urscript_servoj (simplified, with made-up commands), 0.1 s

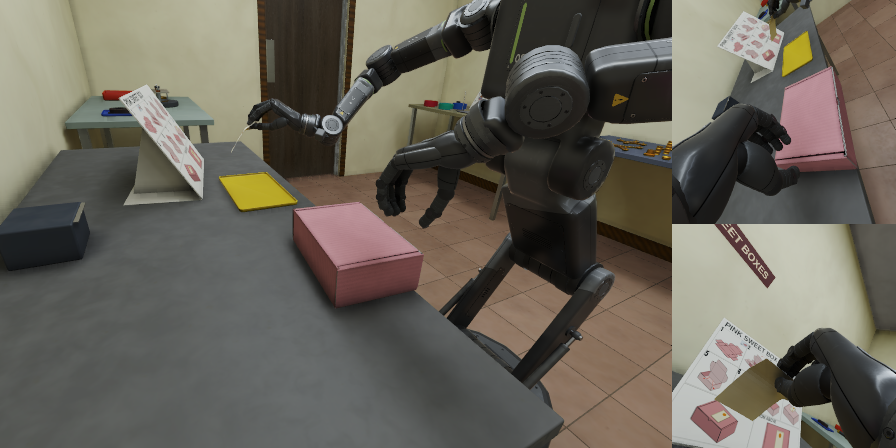R joints 37 68 -77 90 -59 -65 139, 534 -492 975, 85 -32 -42, 39 -15 91, 0, tips 14 43 123, 22 53 125, 4 53 126, -12 48 121, -27 50 109. L joints 72 55 -89 104 98 -38 -31, 439 134 950, 5 -13 -99, -35 93 -14, 30, tips 15 -24 124, 21 -70 125, 4 -69 125, -12 -70 122, -27 -72 109. Torso joints 371. Base. Camera 746 498 1143, -40 -81 -43, -90 42 5
right: servoj([0.6526, 1.1846, -1.3400, 1.5648, -1.0378, -1.1338, 2.4274])
right: rq_move(255)
right: set_thumb([0.014, 0.043, 0.123])
right: set_index([0.022, 0.053, 0.125])
right: set_middle([0.004, 0.053, 0.126])
right: set_ring([-0.012, 0.048, 0.121])
right: set_little([-0.027, 0.050, 0.109])
left: servoj([1.2572, 0.9527, -1.5551, 1.8142, 1.7130, -0.6598, -0.5432])
left: rq_move(176)
left: set_thumb([0.015, -0.024, 0.124])
left: set_index([0.021, -0.070, 0.125])
left: set_middle([0.004, -0.069, 0.125])
left: set_ring([-0.012, -0.070, 0.122])
left: set_little([-0.027, -0.072, 0.109])
set_torso([0.371])
set_base([0.000, 0.000, 0.0000])

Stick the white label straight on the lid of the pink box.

right: servoj([0.6558, 1.1764, -1.3396, 1.5518, -1.0362, -1.1268, 2.4273])
right: set_thumb([0.017, 0.057, 0.117])
right: set_index([0.020, 0.042, 0.120])
right: set_middle([0.004, 0.046, 0.122])
right: set_ring([-0.012, 0.048, 0.120])
left: servoj([1.2562, 0.9446, -1.5540, 1.8011, 1.7197, -0.6626, -0.5503])
left: rq_move(177)
left: set_thumb([0.015, -0.025, 0.124])
left: set_middle([0.004, -0.068, 0.125])
set_base([-0.015, 0.005, -0.0326])
